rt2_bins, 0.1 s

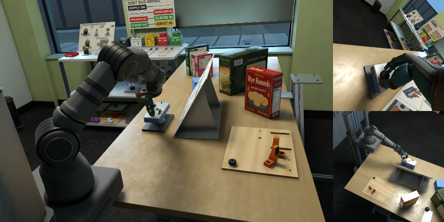R 571 -62 96, -2 -2 -100, 82 57 -3, 30, tips 13 18 105, 20 60 106, 5 61 105. Base. Camera -431 -480 586, 86 30 -41, 29 -95 -9

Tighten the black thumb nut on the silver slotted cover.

0 128 128 127 128 129 168 158 128 128 128 128 128 128 128 128 128 128 128 128
